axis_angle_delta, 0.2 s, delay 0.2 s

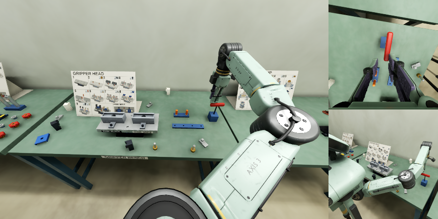R 775 -271 171, 0 0 -100, -99 -14 0, 27. Base. Head 1 41. Camera 240 2 539, 76 2 -65, 2 -100 0

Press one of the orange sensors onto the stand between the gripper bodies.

position: 1.4 7.4 -3.1; rotation: -0.01 0.00 1.00 12.6
base: 0.0 0.0 0.0
